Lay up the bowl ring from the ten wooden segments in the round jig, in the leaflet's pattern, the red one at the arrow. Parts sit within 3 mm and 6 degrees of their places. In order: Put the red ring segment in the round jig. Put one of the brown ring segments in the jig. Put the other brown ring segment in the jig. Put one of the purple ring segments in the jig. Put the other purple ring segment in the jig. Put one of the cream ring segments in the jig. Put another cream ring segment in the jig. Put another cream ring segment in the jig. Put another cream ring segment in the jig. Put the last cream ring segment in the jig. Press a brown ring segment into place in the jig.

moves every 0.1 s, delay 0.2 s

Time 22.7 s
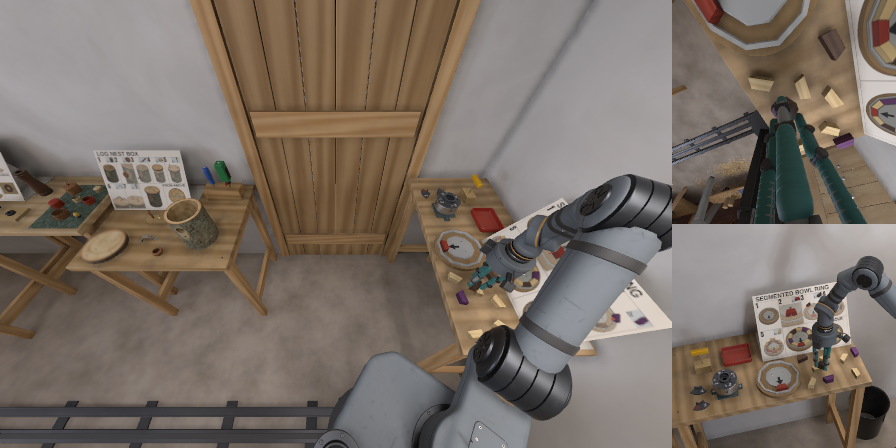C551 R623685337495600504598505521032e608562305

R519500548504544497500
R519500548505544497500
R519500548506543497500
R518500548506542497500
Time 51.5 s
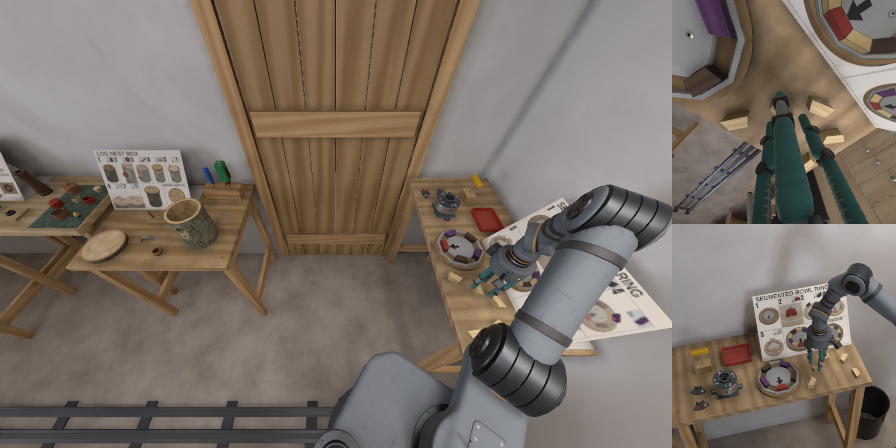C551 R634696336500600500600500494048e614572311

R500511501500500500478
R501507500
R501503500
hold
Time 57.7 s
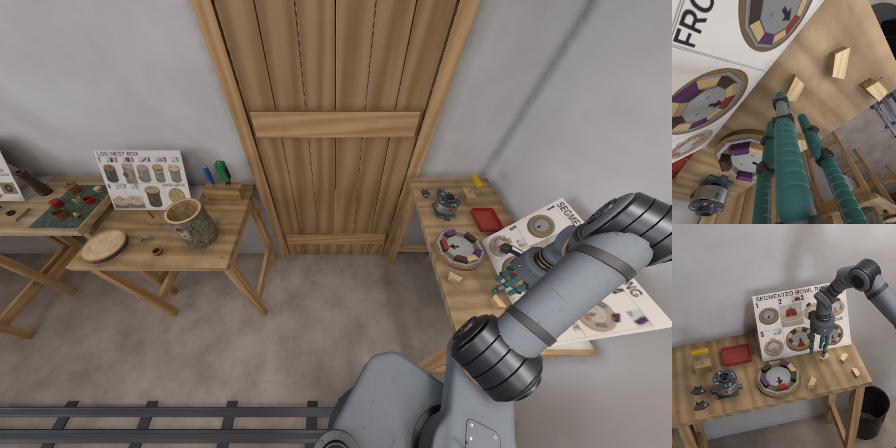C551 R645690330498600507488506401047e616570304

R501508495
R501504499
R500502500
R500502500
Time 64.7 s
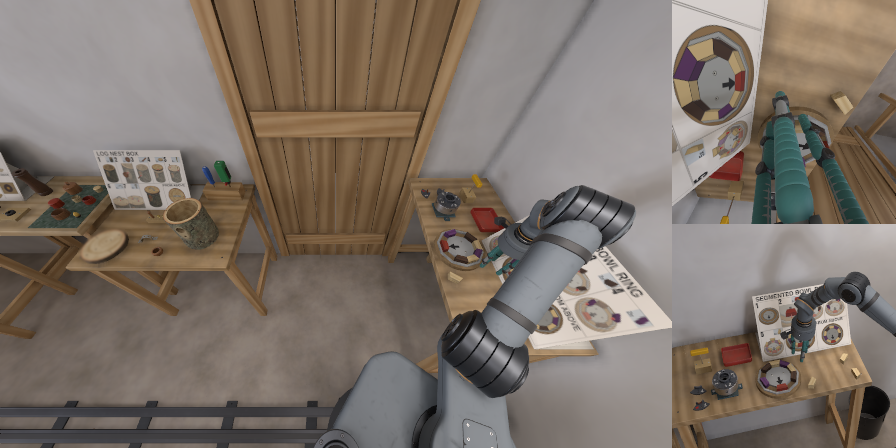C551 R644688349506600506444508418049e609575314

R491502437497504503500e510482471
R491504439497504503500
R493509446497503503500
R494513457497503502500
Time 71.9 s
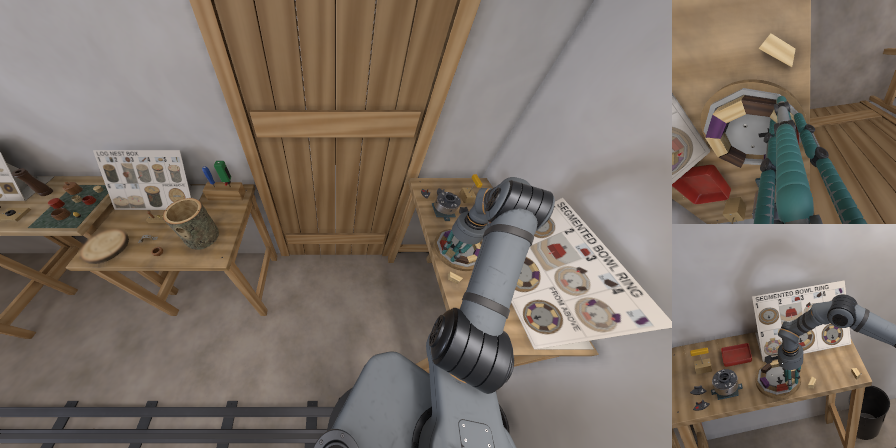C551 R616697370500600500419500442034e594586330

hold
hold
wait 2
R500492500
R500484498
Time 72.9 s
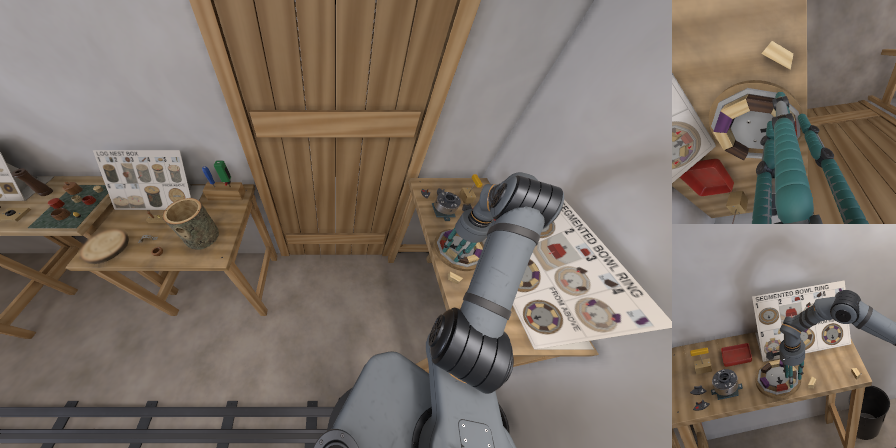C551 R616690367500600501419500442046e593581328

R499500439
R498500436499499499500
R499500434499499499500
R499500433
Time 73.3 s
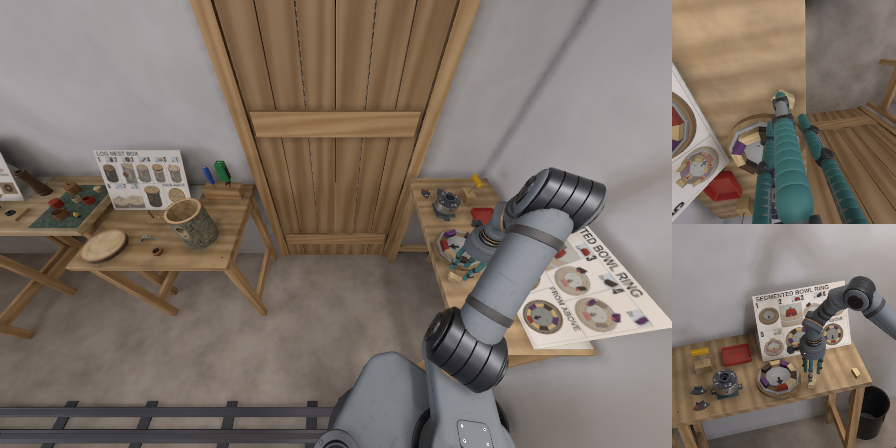C551 R616688345501600501419502442046e592569318

R500501434499499500500
R500503436499499499500
R500507443
R499511454
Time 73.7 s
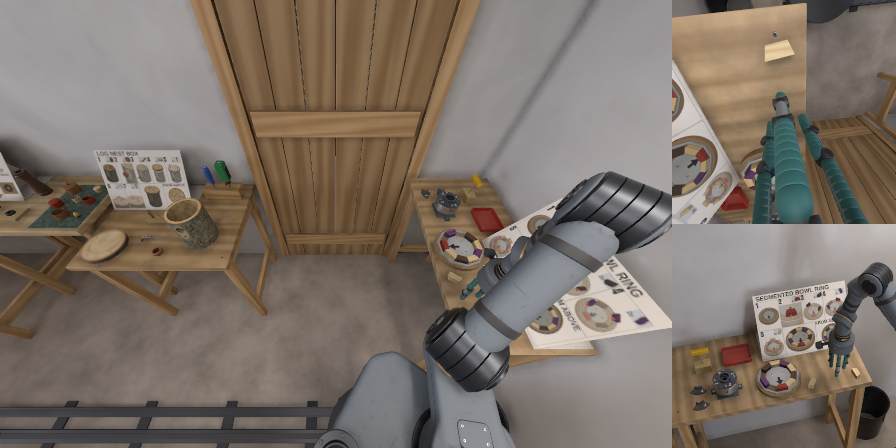C551 R615689317503600502420503440046e596560304

R499514470
R500513485
R501509495
R501504499
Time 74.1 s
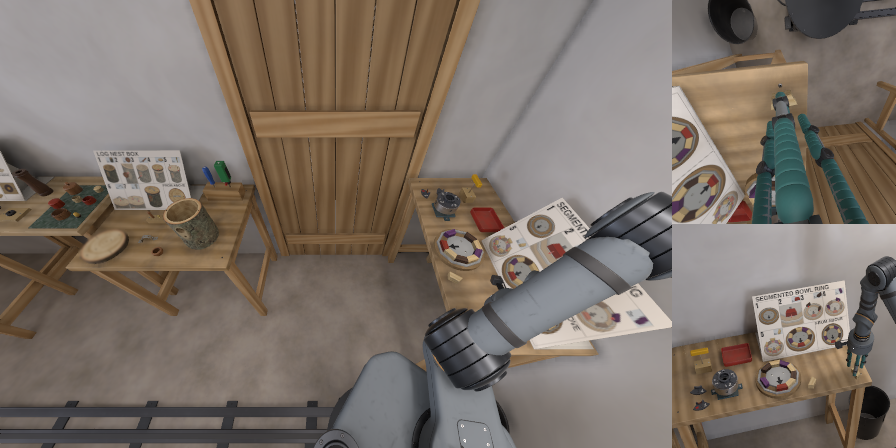C551 R614694300503600502420503440046e602561294

R501502501
hold
hold
hold
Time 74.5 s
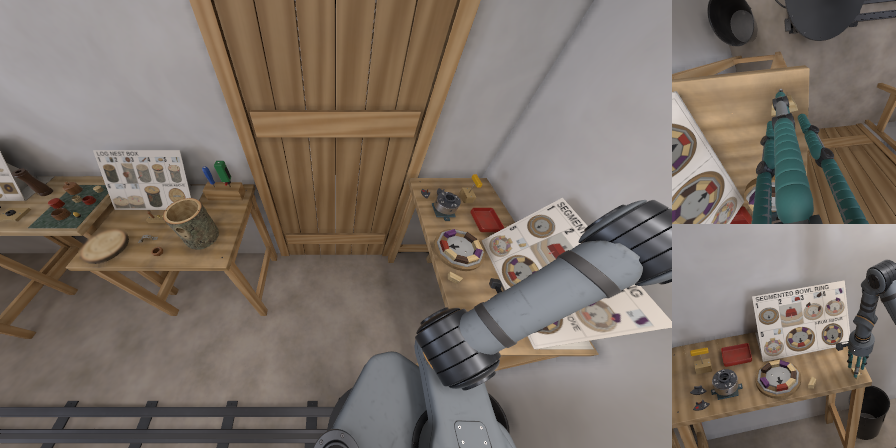C551 R615696299503600501420503440046e602564294

hold
R501505500
R501509500500499500500
R500511500
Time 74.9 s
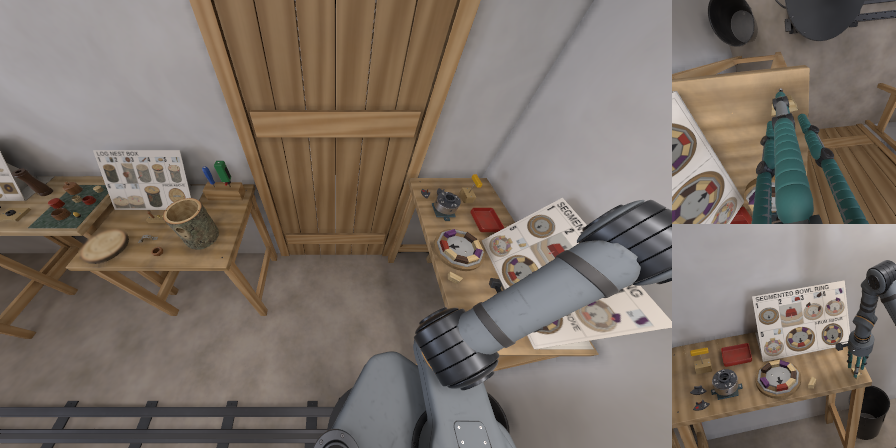C551 R615696299503600501420503440046e601564294

R500511500500500499480
R500508500
R500503500
hold
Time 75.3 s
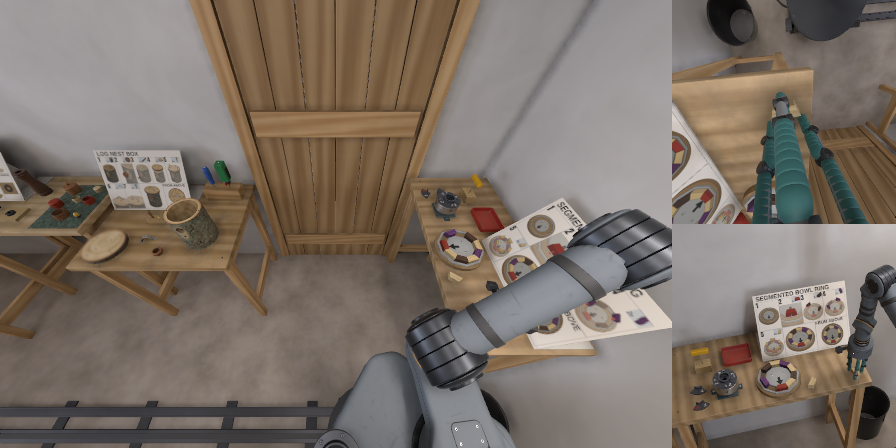C551 R615701299504600501420503440044e601568294

hold
hold
hold
R499500500500500500490
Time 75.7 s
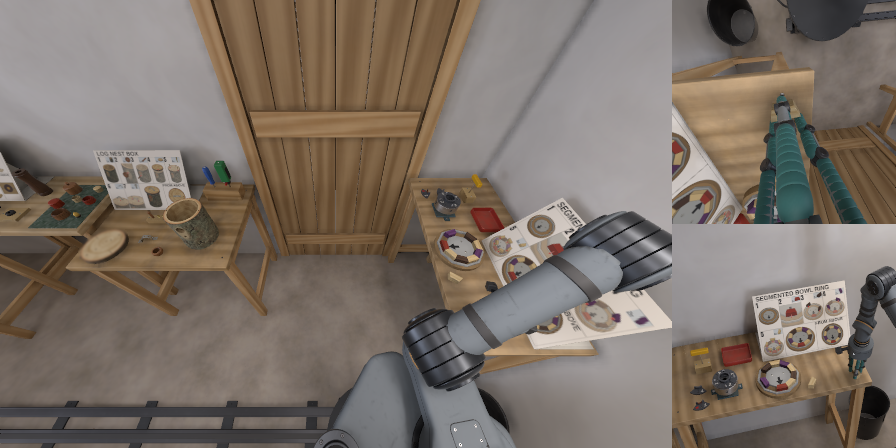C551 R615701299504600501420503440033e601569294

hold
R500500500
hold
hold
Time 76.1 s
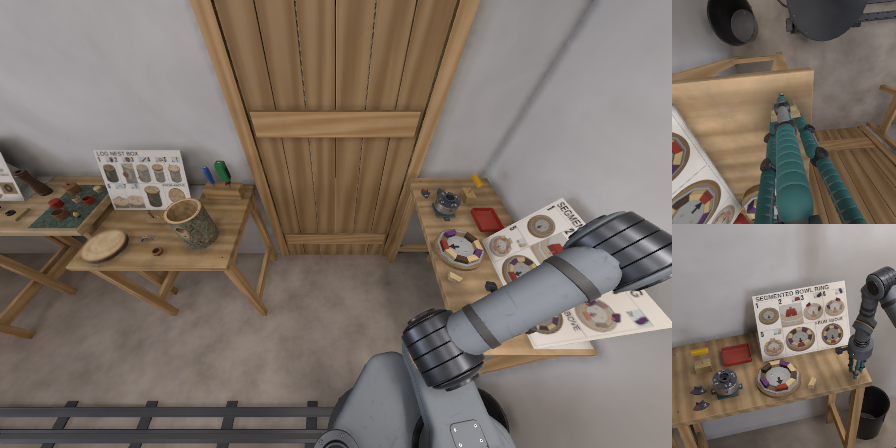C551 R615701299504600501420503440032e601569294

R500493500
R500484501
R500472506499498500500
R500465513499496501500
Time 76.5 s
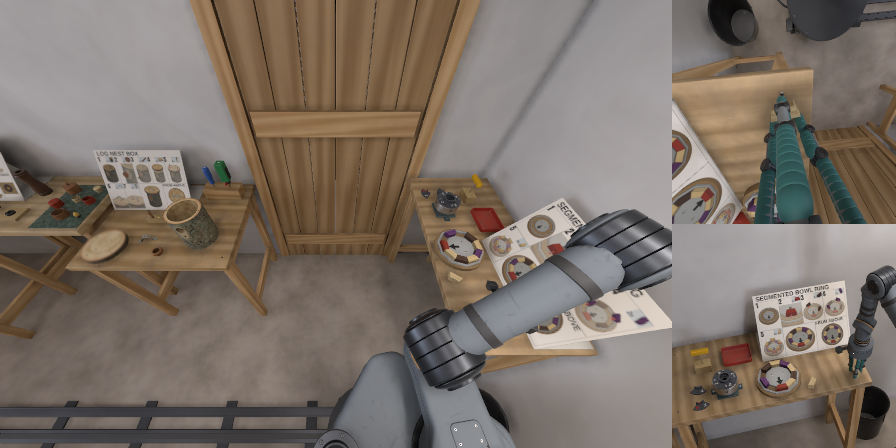C551 R615699299504600501420504440032e600568294

R499474528500493501500
R499488543501489501500
R498497556500486501500
R498499564500485501500
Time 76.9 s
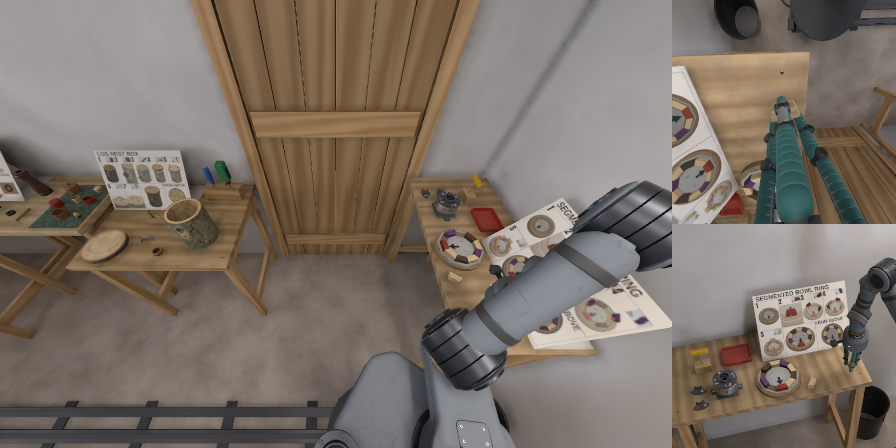C551 R615687308504600500425503434032e596558296

R498500566501484500500
R499500566502484500500
R499500565502484500500
R499500566502484500500
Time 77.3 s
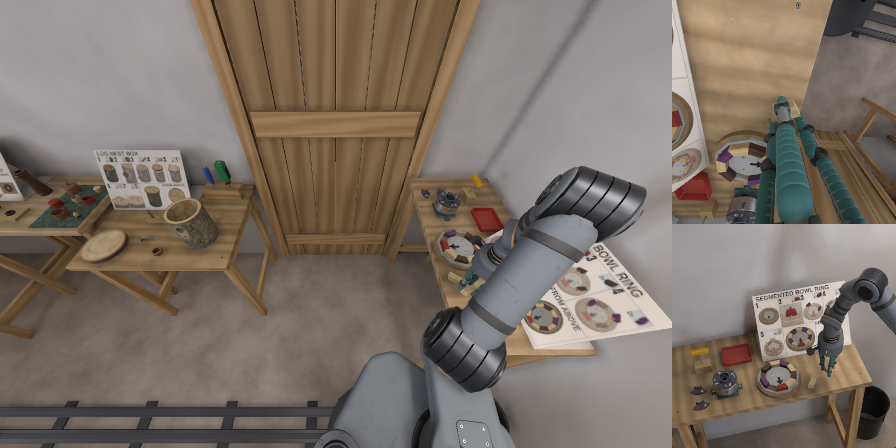C551 R615687334503600499442501419032e592562309

R500500566502483500500
R500500565502483500500
R500501565502484500500
R501502564502485500500
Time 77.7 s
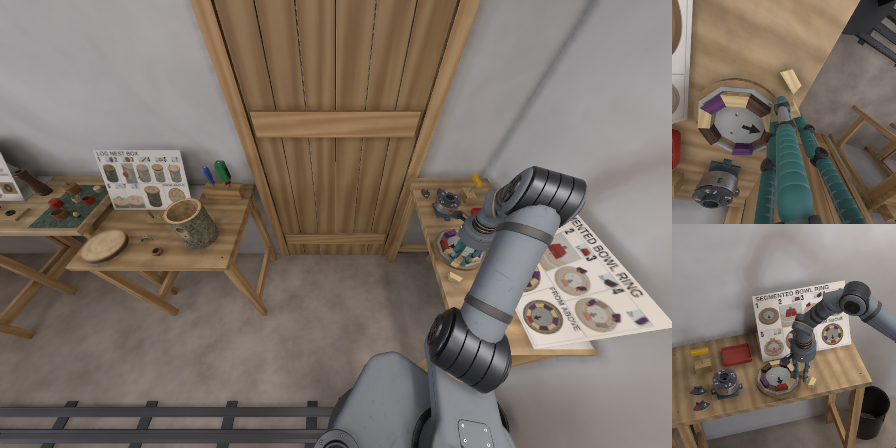C551 R614686362503600501463501407032e590571322

R501503555501487500500
R501504545502489500500
R501504530502492499500
R501504517502496499500
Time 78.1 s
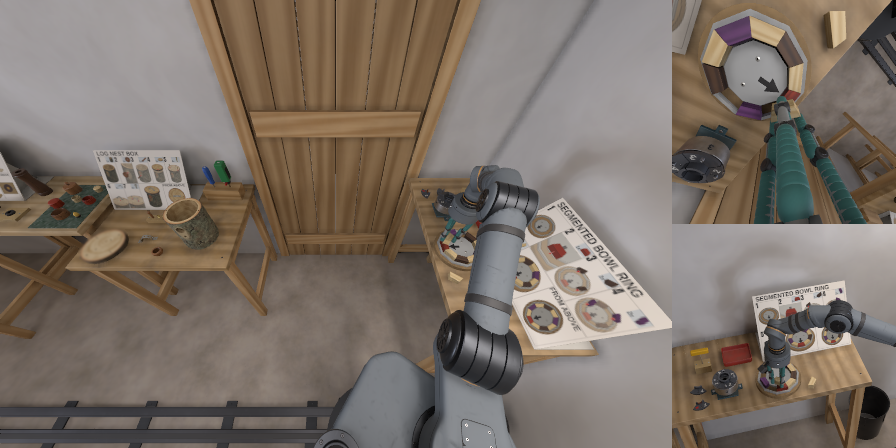C551 R614687384502600501481501402032e591589334

R501503507501498500500
R502502502
hold
R501502500
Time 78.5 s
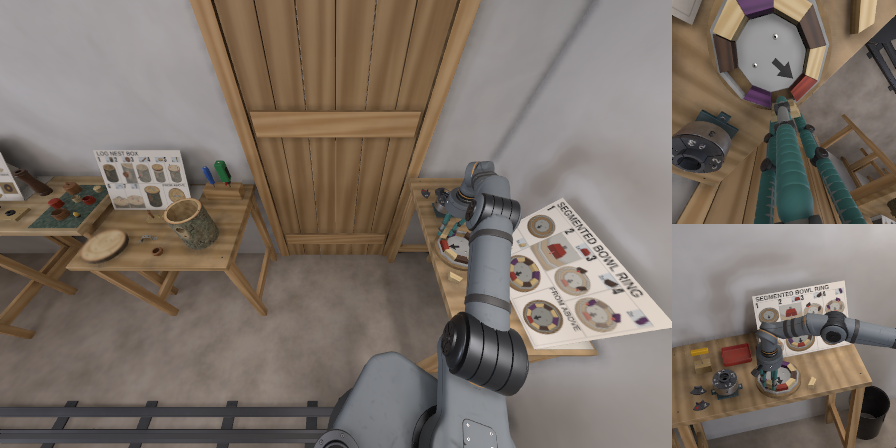C551 R614688393502600502489503401032e592601337

hold
hold
hold
R500504500
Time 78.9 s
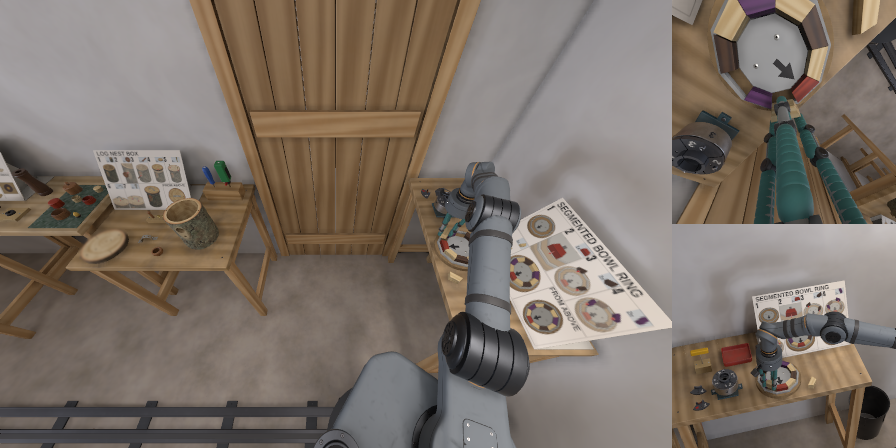C551 R614689393502600503489503401032e592602337

R500508500
R502510498
R505510497
R505510497
R503509498
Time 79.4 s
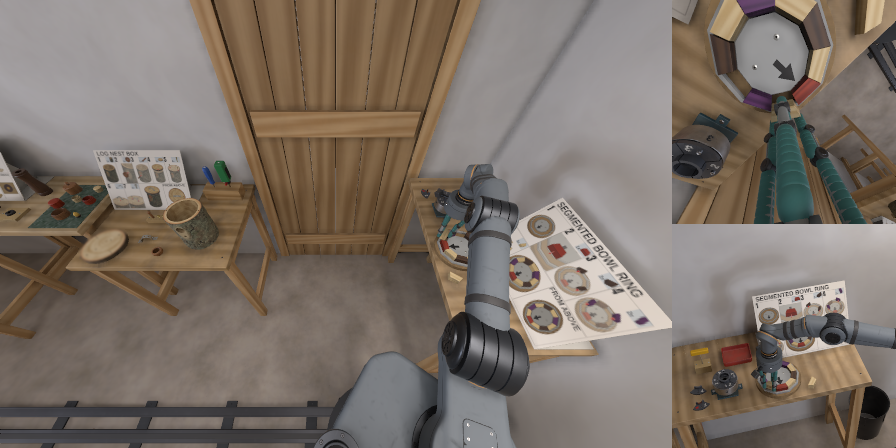C551 R615692392502600502489503401032e592603337

R501508499
R500506500
hold
hold
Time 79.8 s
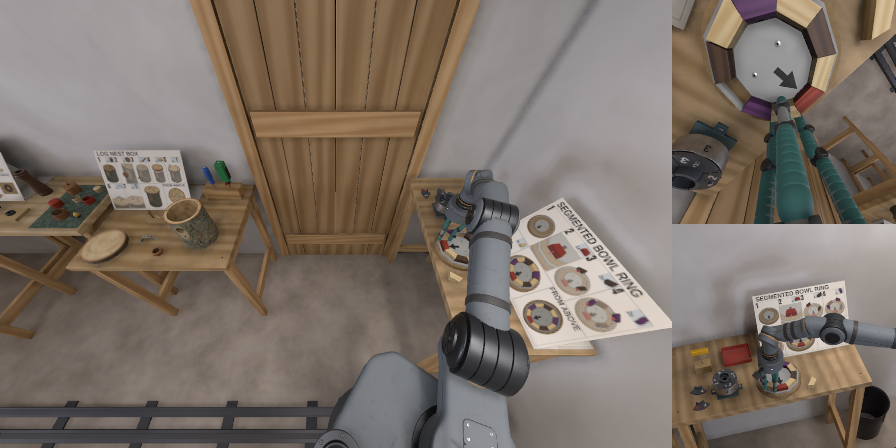C551 R616696391502600502489503401032e593605337

R500500500
hold
R500500500500500500515
hold
hold
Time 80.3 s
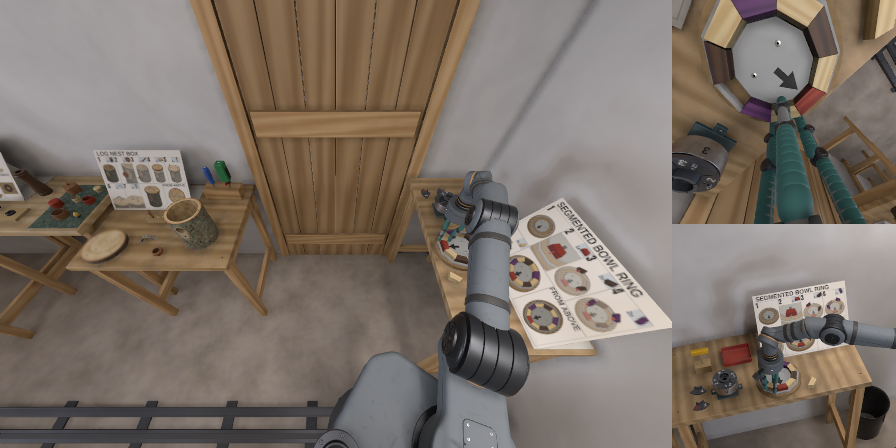C551 R616697392502600503489503401032e593605337

hold
hold
hold
hold
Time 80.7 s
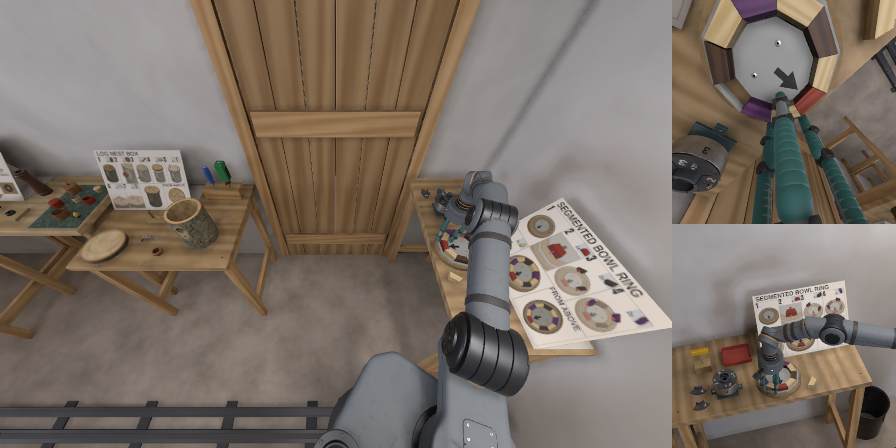C551 R616697392502600503489503401047e593605337

hold
R500492500
R500483498500499500500
R500478489501496499500
R500478479502493498500
R499485468502489497500e492448482
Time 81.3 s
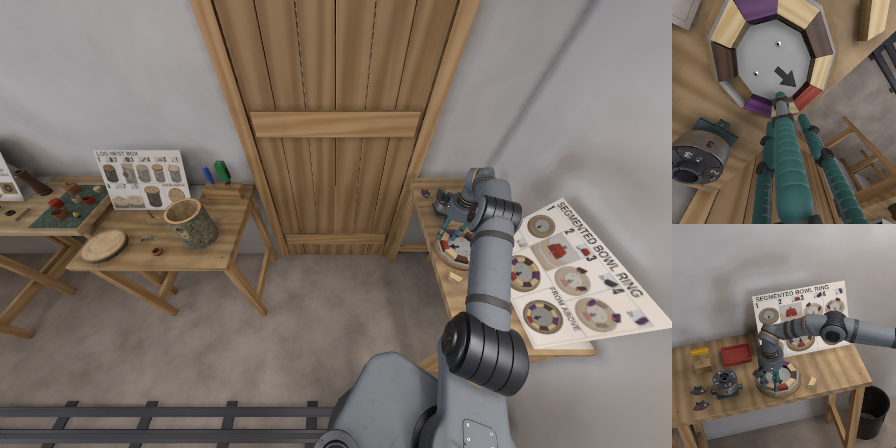C551 R616692391502600503490503401047e593602337

R498495460502485497500e488457479
R498501453502483497500e488464476
R498502444502481495500e491464471
R498503438502479494500e496466469
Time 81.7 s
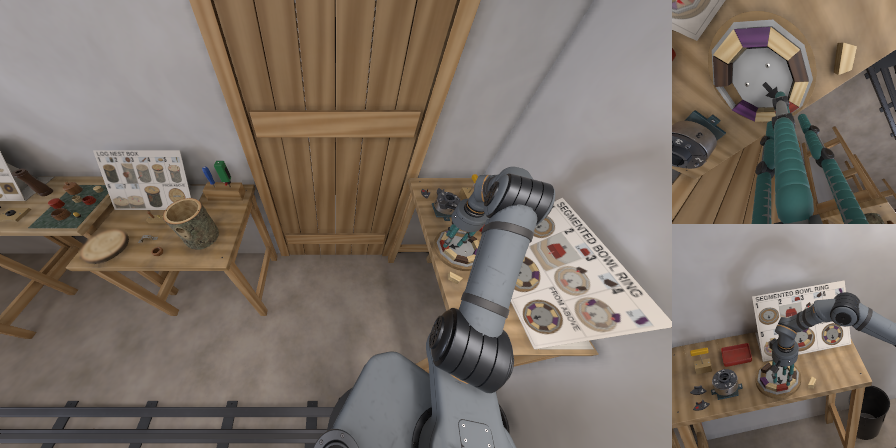C551 R616687377505599509509508401047e590581330

R498508442501480495500
R499512454500484496500
R499515472500490497500
R499515486499495499500
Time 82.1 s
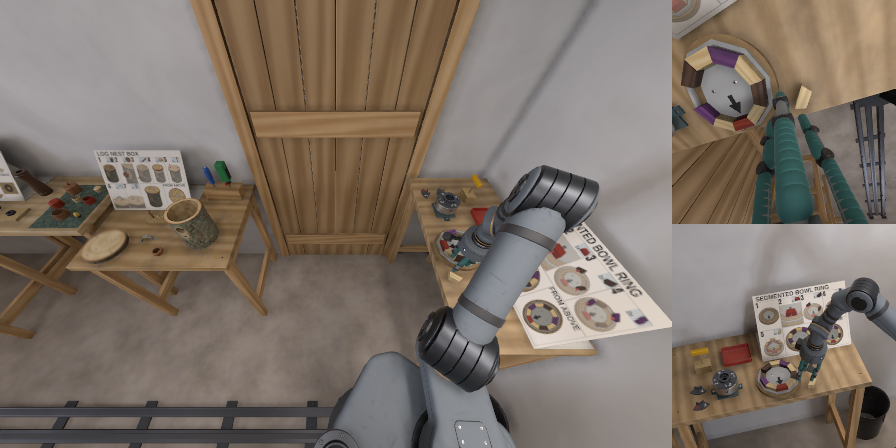C551 R615688356510598515535511407047e588567318

R499510495
R500506498
R500503499
R500502500500500500500
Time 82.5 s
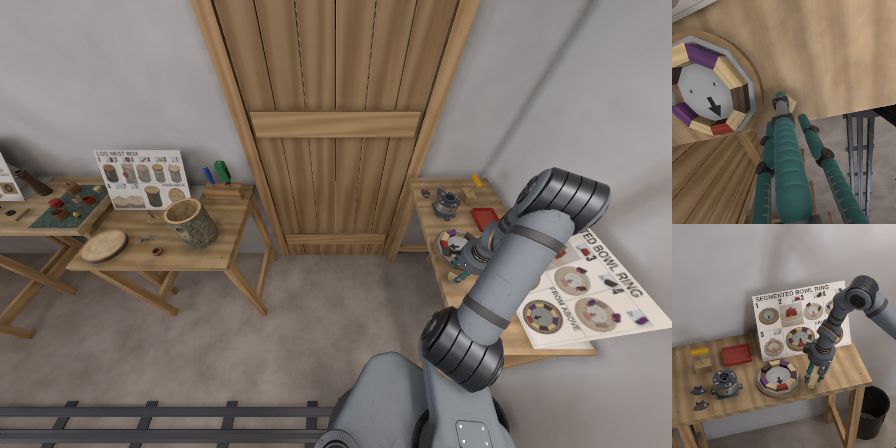C551 R615694347511598516544510411047e591568316

R500501500
hold
hold
R501504500
R501509501
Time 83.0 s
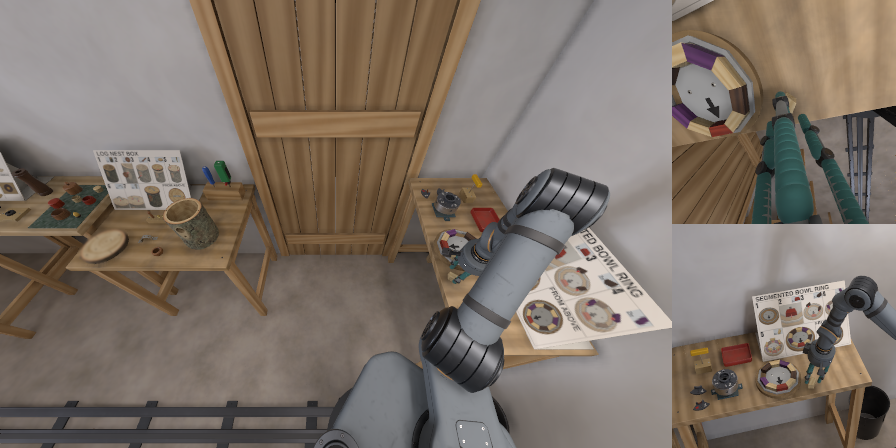C551 R615695347511598516544510411047e592568316

R501511502
R502510502500500500479
R501507501e500507502
R501503501
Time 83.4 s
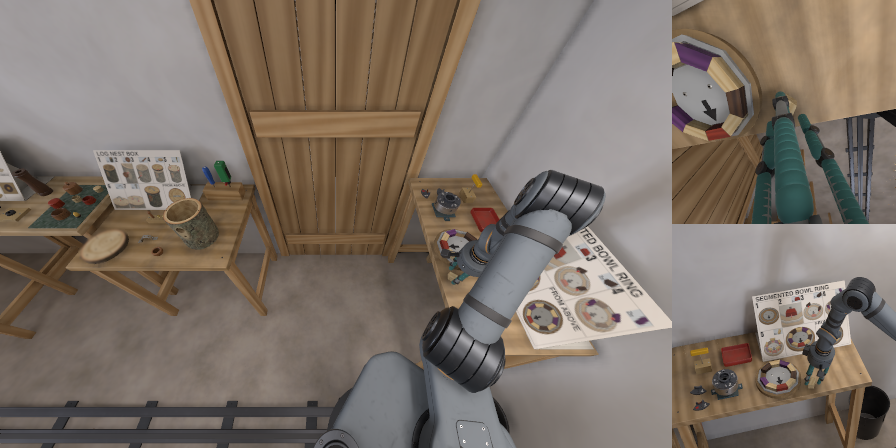C551 R615698348511598516544509411047e593571318

hold
R500501500
hold
hold
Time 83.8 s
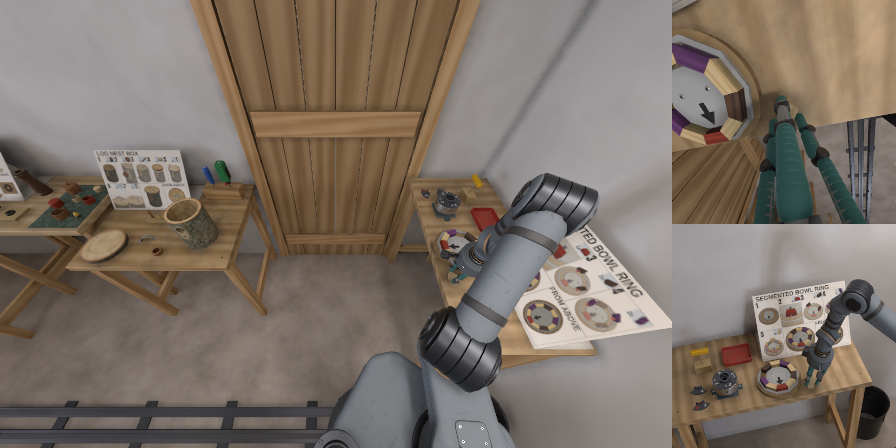C551 R616699348511598516544509411035e594572319

R500493500
R501484502500500500490
R502470506500499500500
R505463513500498500500
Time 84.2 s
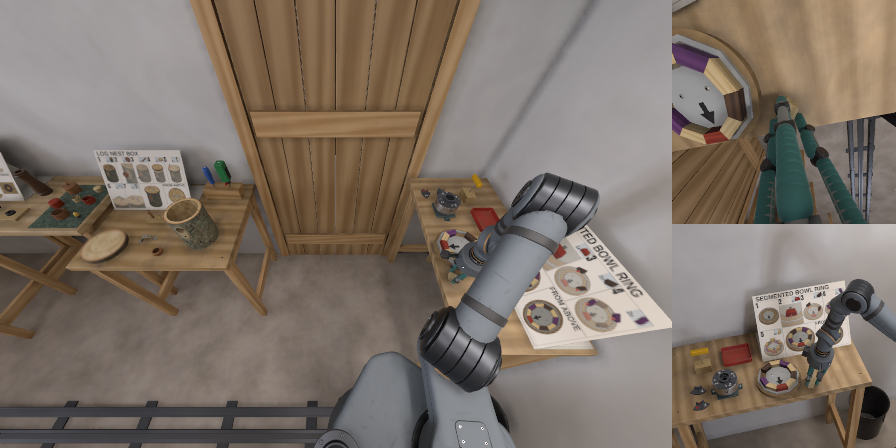C551 R615698348511598516544510411033e593572318

R512471528501496500500
R519486544501493500500
R523497556501491500500
R525500562503491499500
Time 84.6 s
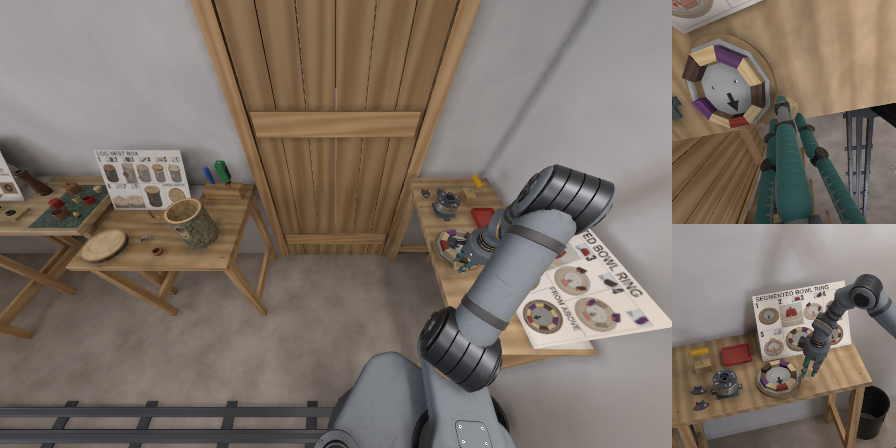C551 R617686353511598517546510412032e590565315

R525500563504490498500
R524500561504490498500
R522501554504491499500
R519503545503493499500
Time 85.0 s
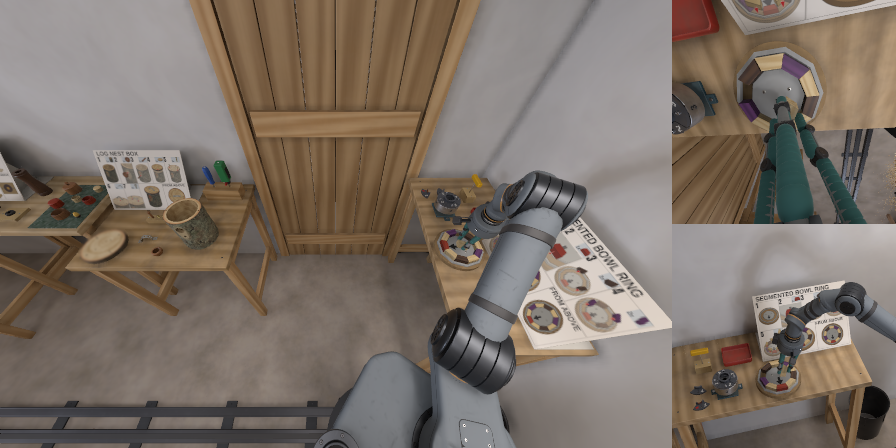C551 R628685379509598519558510419032e596578324

R513504531503495499500
R506505518
R502503508502499500500
R500502503
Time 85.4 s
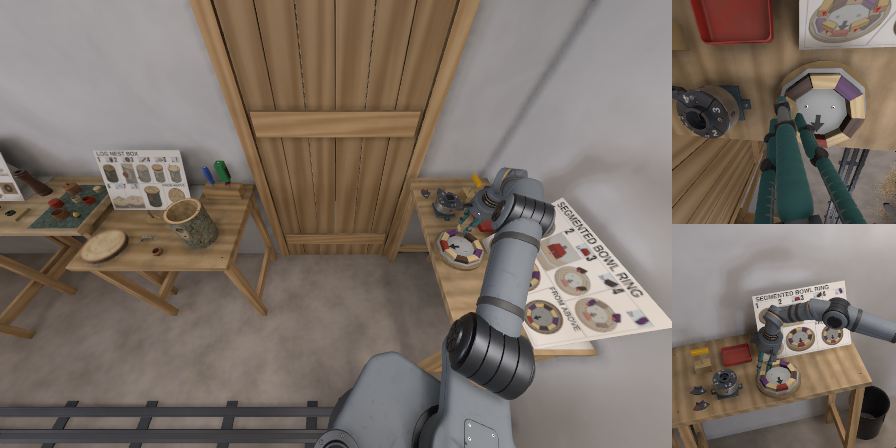C551 R636686397508597522566511426032e602598331

hold
R501502500
hold
hold
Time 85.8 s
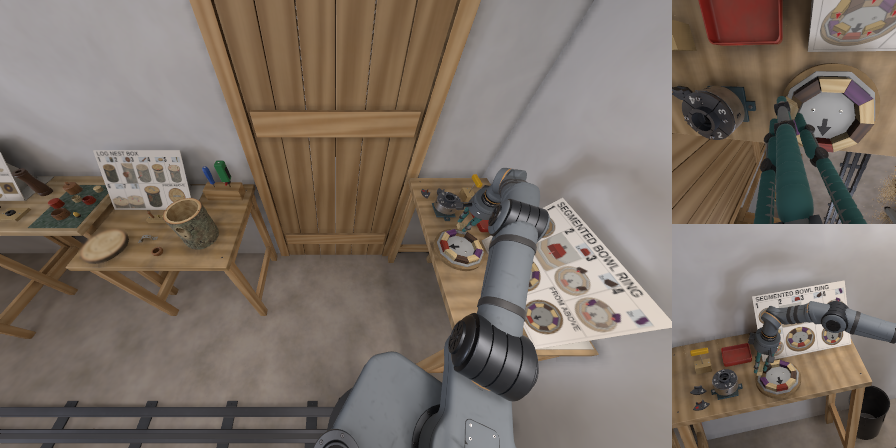C551 R637687399508597523567512427032e604601332

hold
R499504499
R498509498
R498512495499499500500
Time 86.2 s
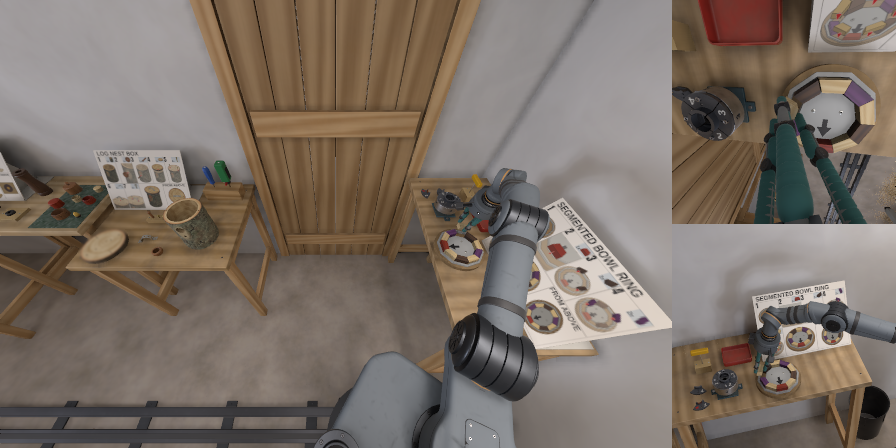C551 R637687399508597523567512427032e604601332

R498511494
R498510495499500500500
R499509497
R500508499
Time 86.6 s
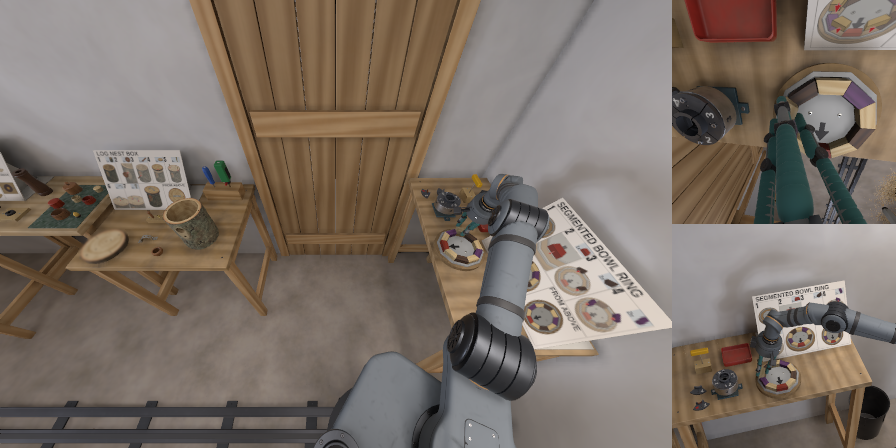C551 R636691398507597523567512427032e603601332

R500506500
hold
R500503499499500501500
hold
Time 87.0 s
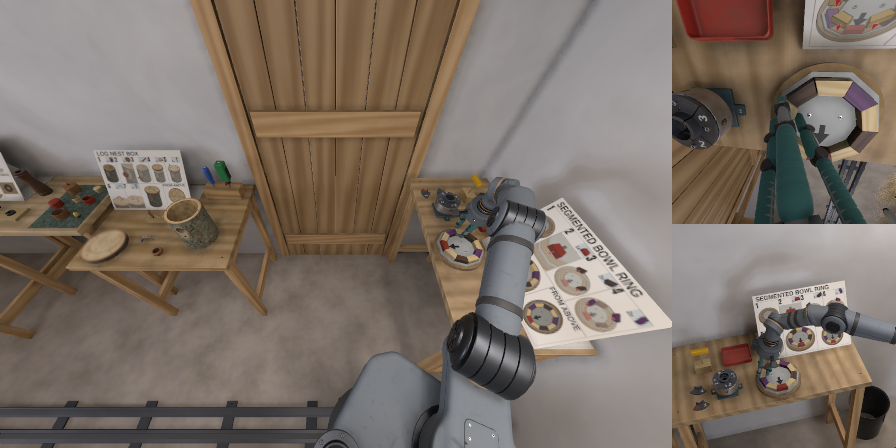C551 R636694397508597522567511427032e603602333

hold
hold
R500500500500500500500
hold
